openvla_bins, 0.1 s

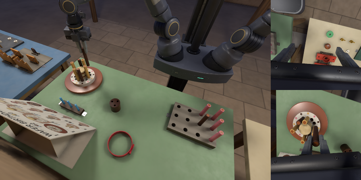R -278 -213 712, -3 63 78, 100 7 -2, 17. L 707 33 505, -3 62 78, 96 24 -15, 110. Base. Camera 659, 3 -62 -78

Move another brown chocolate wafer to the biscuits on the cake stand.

125 138 140 128 128 128 35 128 128 128 128 128 128 255 128 128 128
